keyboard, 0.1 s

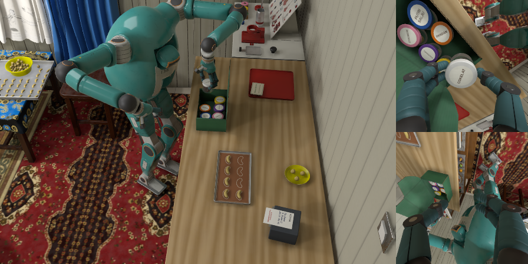R -204 1321 1393, 31 79 53, -94 35 3, 52, tips 0 -35 146, 12 34 147, -12 34 147. L 44 1419 1741, -1 100 2, -63 -2 78, 50, tips 0 34 145, 12 -32 147, -12 -35 147. Base. Camera 1573, 0 71 70, 100 0 0

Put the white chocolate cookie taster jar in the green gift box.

L> s3 x15
